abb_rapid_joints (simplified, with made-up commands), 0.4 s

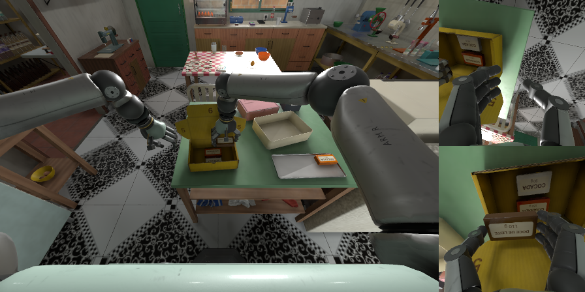R joints 101 6 -112 70 -70 11 62, 636 -28 131, 12 0 -99, -5 100 0, 87, tips 0 -54 145, 23 51 147, 0 51 147, -23 51 147. L joints 98 53 -96 105 -73 2 59, 569 232 175, 20 -19 -96, -8 97 -21, 40, tips 0 30 145, 23 -28 147, 0 -28 147, -23 -27 147. Torso joints 716. Base. Head 0 49. Camera 135 2 660, 66 0 -75, 0 -100 0
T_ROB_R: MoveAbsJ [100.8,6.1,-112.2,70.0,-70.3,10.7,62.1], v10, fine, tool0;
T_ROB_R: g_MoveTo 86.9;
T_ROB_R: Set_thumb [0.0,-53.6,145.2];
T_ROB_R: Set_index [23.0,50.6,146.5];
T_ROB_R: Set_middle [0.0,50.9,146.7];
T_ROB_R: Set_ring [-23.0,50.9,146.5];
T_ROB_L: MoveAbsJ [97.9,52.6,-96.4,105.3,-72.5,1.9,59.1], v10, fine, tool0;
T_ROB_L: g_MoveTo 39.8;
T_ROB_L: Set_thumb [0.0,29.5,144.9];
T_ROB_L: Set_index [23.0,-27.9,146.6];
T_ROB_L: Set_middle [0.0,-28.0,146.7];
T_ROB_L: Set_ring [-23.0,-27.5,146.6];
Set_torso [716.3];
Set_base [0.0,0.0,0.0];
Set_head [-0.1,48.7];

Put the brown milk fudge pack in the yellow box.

T_ROB_R: MoveAbsJ [98.8,-5.1,-115.9,58.4,-67.8,14.5,61.3], v200, fine, tool0;
T_ROB_R: g_MoveTo 71.9;
T_ROB_R: Set_thumb [0.0,-43.6,145.4];
T_ROB_R: Set_index [23.0,43.0,146.6];
T_ROB_R: Set_middle [0.0,46.1,146.9];
T_ROB_R: Set_ring [-23.0,45.8,146.7];
T_ROB_L: MoveAbsJ [98.1,52.4,-96.3,105.3,-72.7,2.1,59.3], v10, fine, tool0;
T_ROB_L: g_MoveTo 40.5;
T_ROB_L: Set_thumb [0.0,30.0,144.8];
T_ROB_L: Set_index [23.0,-28.0,146.6];
T_ROB_L: Set_middle [0.0,-28.4,146.7];
T_ROB_L: Set_ring [-23.0,-27.8,146.6];
Set_torso [714.8];
Set_base [-0.1,0.1,0.0];
Set_head [0.0,48.7];
